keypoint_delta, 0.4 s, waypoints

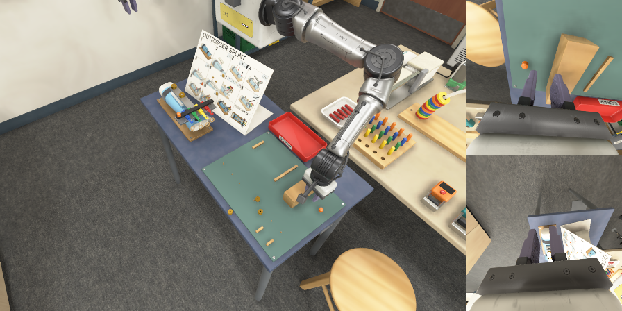R -446 586 1228, 0 100 0, 77 0 64, 20. L 271 843 467, 0 100 1, -57 -1 82, 27. Base. Camera 927, 0 80 60, 100 1 0

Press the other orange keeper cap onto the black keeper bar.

R500500500 L538527476501500498501499498 B500500500
